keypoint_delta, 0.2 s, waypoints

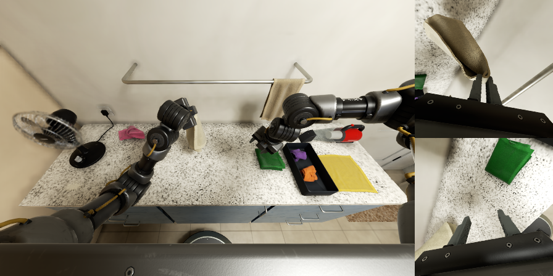R 237 527 391, -7 93 37, 68 32 -66, 60. L -72 401 483, 14 60 79, -38 -71 60, 11. Base. Head 0 50. Camera 1042, 0 77 64, 100 0 0

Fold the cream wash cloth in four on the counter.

R483513487498493509510495523 L505497505505507495507497501 B500500501 E500500
